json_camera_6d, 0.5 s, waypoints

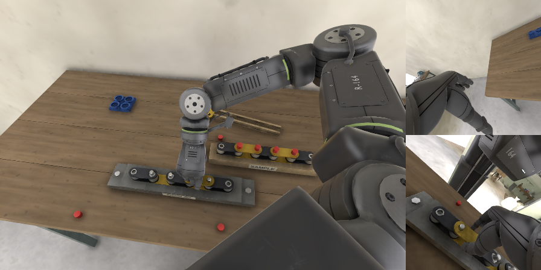R -11 115 504, 2 63 78, -12 77 -62, 19, tips 13 16 105, 12 58 106, 6 38 53, -8 34 48, -18 34 43. L -566 89 210, 0 63 78, 54 66 -53, 81, tips 13 10 103, 18 -89 104, 3 -90 105, -11 -90 102, -24 -88 86. Base. Head -33 51. Camera 522, 0 -62 -78
{"right": {"position": [-0.011, 0.115, 0.504], "rotation": [0.992, 0.082, -0.093, -0.122, 0.774, -0.622], "gripper": 0.019, "thumb": [0.013, 0.016, 0.105], "index": [0.012, 0.058, 0.106], "middle": [0.006, 0.038, 0.053], "ring": [-0.008, 0.034, 0.048], "little": [-0.018, 0.034, 0.043]}, "left": {"position": [-0.566, 0.089, 0.210], "rotation": [0.840, -0.424, 0.339, 0.543, 0.655, -0.525], "gripper": 0.081, "thumb": [0.013, 0.010, 0.103], "index": [0.018, -0.089, 0.104], "middle": [0.003, -0.090, 0.105], "ring": [-0.011, -0.090, 0.102], "little": [-0.024, -0.088, 0.086]}, "base": [0.000, 0.000, 0.000], "head": [-0.574, 0.895]}

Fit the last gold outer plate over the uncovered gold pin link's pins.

{"right": {"position": [-0.008, 0.077, 0.500], "rotation": [0.980, 0.148, -0.134, -0.199, 0.768, -0.608], "gripper": 0.025, "thumb": [0.013, 0.013, 0.104], "index": [0.012, 0.066, 0.105], "middle": [0.006, 0.037, 0.062], "ring": [-0.008, 0.034, 0.054], "little": [-0.018, 0.033, 0.049]}, "left": {"position": [-0.566, 0.088, 0.209], "rotation": [0.840, -0.424, 0.339, 0.543, 0.656, -0.524], "gripper": 0.081, "thumb": [0.013, 0.010, 0.103], "index": [0.018, -0.089, 0.104], "middle": [0.003, -0.090, 0.105], "ring": [-0.011, -0.090, 0.102], "little": [-0.024, -0.088, 0.086]}, "base": [0.000, 0.000, 0.000], "head": [-0.573, 0.895]}
